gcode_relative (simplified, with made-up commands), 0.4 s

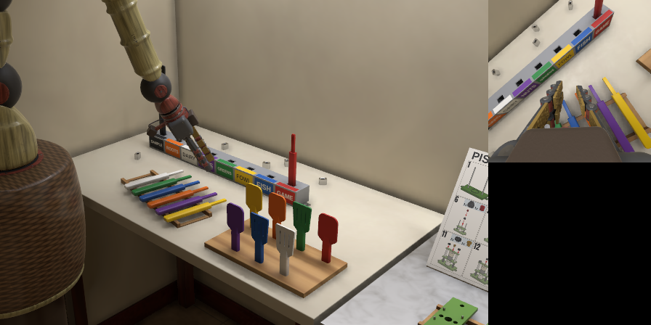R 532 -193 104, 46 -18 -87, -61 -78 -16, 30. Base. Camera -670 -1440 889, 67 61 -42, 67 -74 0

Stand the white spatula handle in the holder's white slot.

G91 G1 X-23.5 Y51.0 Z-9.2 A14.0 B31.8 C14.1 S29.9
